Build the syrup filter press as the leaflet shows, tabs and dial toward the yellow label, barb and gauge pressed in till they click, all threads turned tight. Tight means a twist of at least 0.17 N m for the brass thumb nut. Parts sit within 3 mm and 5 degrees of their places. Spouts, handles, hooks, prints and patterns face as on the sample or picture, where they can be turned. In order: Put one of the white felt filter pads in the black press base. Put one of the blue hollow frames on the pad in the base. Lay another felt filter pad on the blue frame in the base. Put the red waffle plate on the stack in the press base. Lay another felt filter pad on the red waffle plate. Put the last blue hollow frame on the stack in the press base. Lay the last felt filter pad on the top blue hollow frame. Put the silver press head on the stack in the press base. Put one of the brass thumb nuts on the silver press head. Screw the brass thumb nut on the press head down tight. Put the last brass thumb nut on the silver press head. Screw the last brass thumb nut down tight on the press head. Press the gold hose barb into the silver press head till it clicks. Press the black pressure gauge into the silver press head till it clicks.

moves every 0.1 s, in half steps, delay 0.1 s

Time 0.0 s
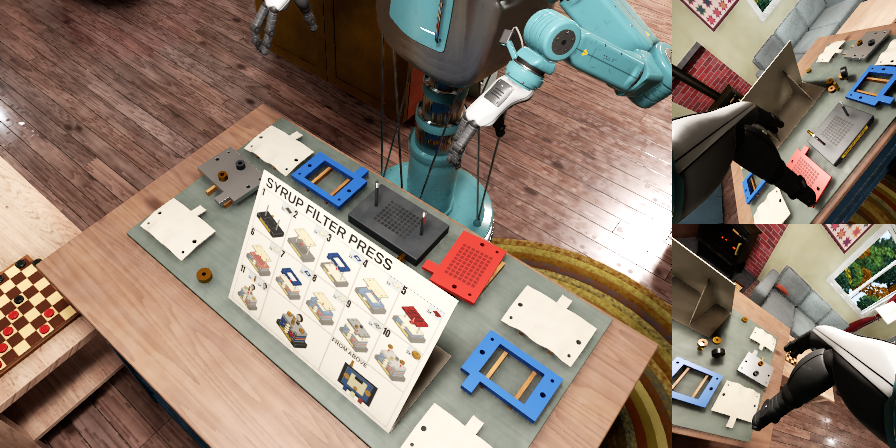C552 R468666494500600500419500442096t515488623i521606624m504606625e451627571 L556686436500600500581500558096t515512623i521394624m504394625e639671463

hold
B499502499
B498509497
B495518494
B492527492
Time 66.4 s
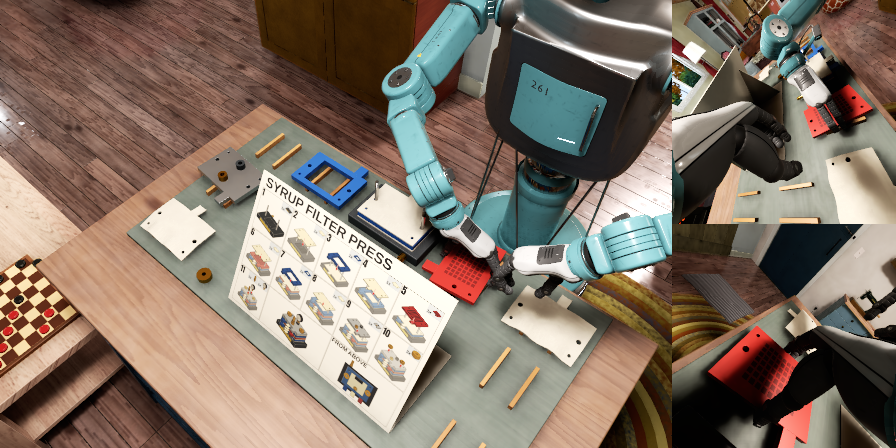C552 R557744409500600500582500442094t515491624i521599626m504600626e530699490 L571713376500600500594500466034t515478624i521429625m504428625e659669390

Rt501533504
R500494500
R500478500
R506456500500506500500
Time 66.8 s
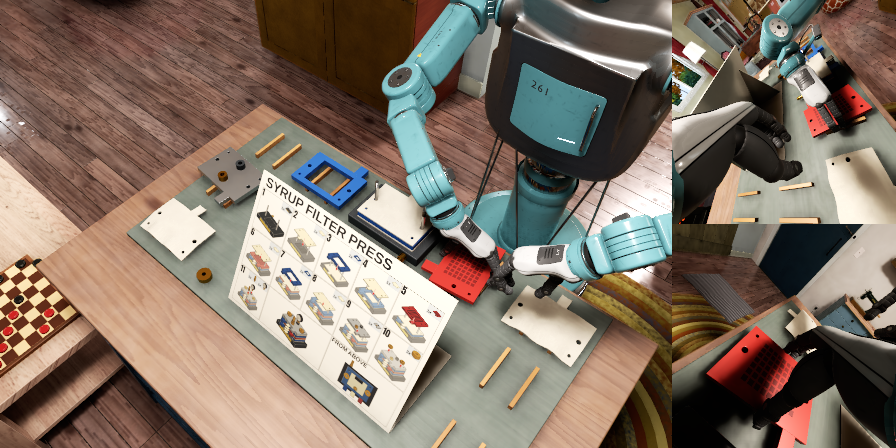C552 R557744409500600500582500442093t515489623i522597625m504598626e530699490 L571713376500600500594500466034t515478624i521429625m504428625e659669390

R518442501500518500500e480474507
R526428505500534500500
R525416515500550500500t501535504i499479501m500489500
R507408532500562500500
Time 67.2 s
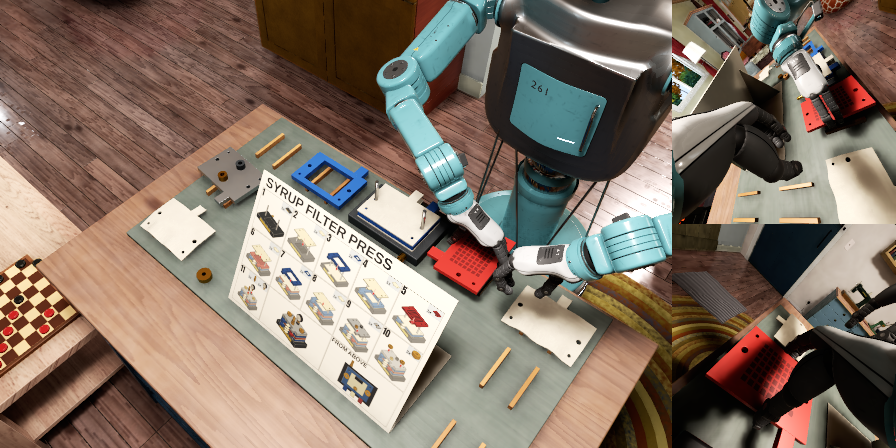C552 R560733409500600500574500433093t515489623i522597625m504598626e526695492 L571713376500600500594500466034t515478624i521429625m504428625e659669390

R476406551500568498500
R443416566500570498500
R419434575500570498500
R405456574500570498500
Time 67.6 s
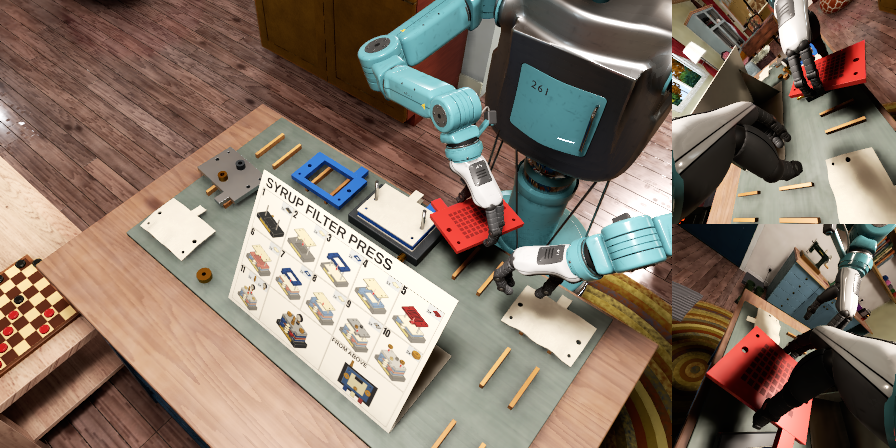C552 R556715419499600500536500407093t515489624i521597625m504598626e515687502 L571713376500600500594500466034t515478624i521429625m504428625e659669390

R401476570502570498500
R404492562502570500500e469486569
R408506557502570500500e478492561
R414516551502566500500e484500551
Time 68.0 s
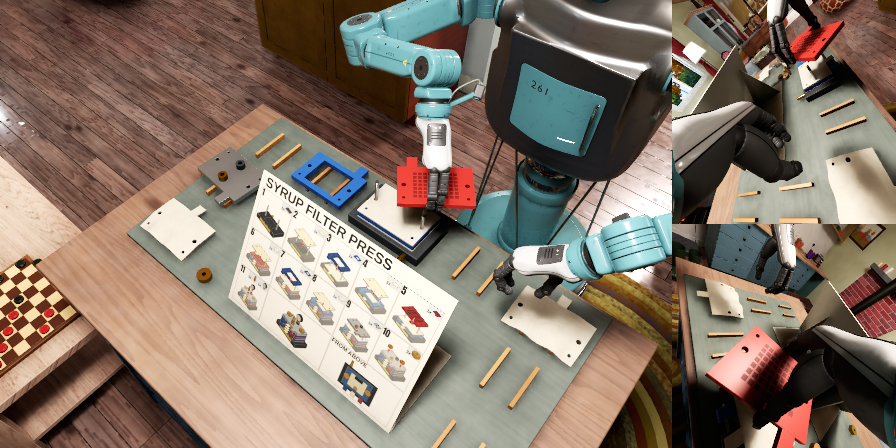C552 R536709433500600499486499401093t515489624i521597625m504598626e506684518 L571713376500600500594500466034t515478624i521429625m504428625e659669390

R422524545502560500500e488506542
R435526538500550500500
R447524532500540500500
R459518524502528500500
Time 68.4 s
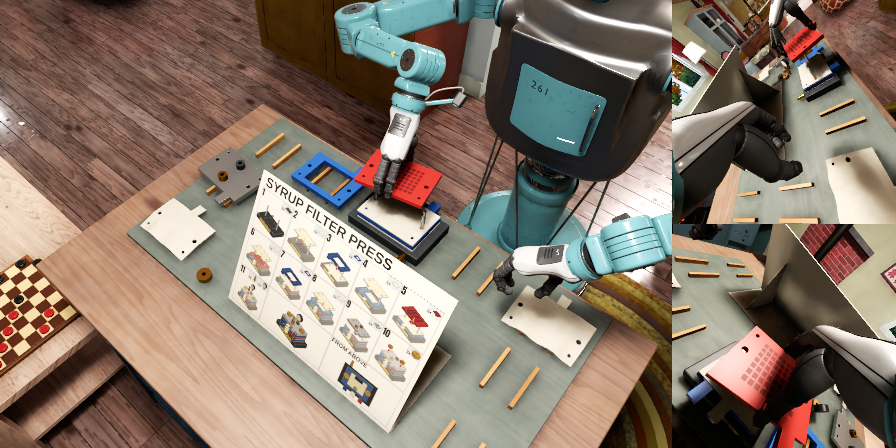C552 R520713443500600500446500416093t515489624i521597625m504598626e503685528 L571713376500600500594500466034t515478624i521429625m504428625e659670390

R473512515502516500500
R486508505500508500500
R494504502
hold
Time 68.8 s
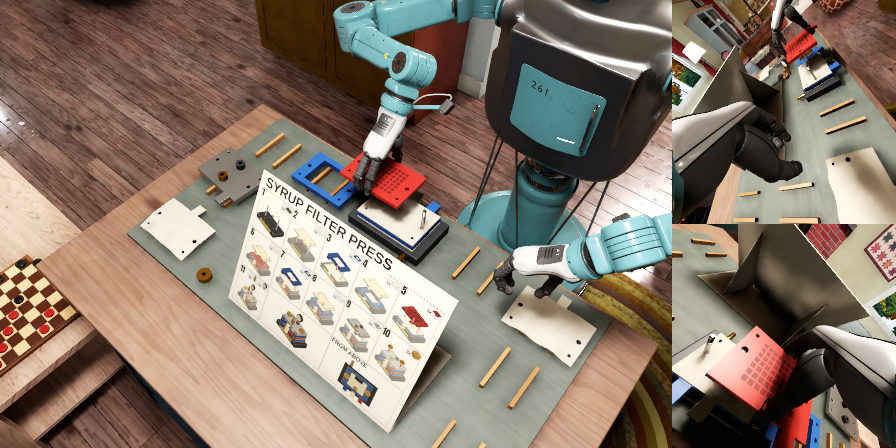C552 R513716446500600500434500425093t515489624i521597625m504598626e503686531 L571713376500600500594500466034t515478624i521429625m504428625e660669390

hold
R500500500
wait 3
R512500488
R527504477502500500500
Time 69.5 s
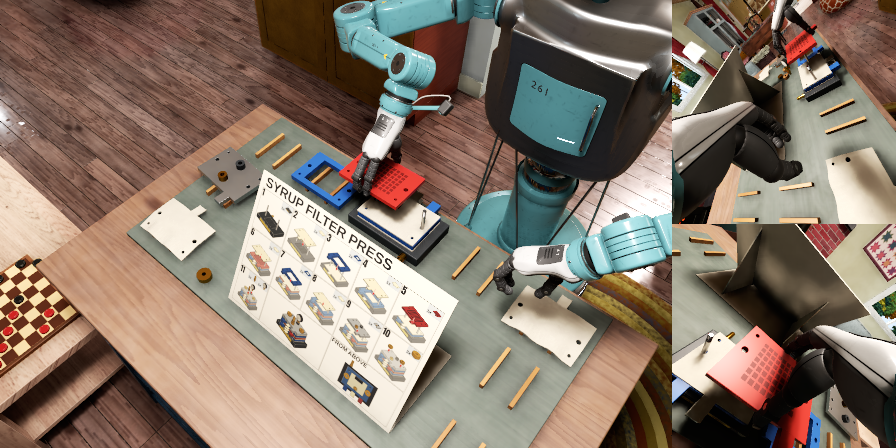C552 R513716446500600500434500425093t515489624i521597625m504598626e503686531 L571713376500600500594500466034t515478624i521429625m504428625e659669390

R537506467
R539506465502502498500
R531510473
R519514483
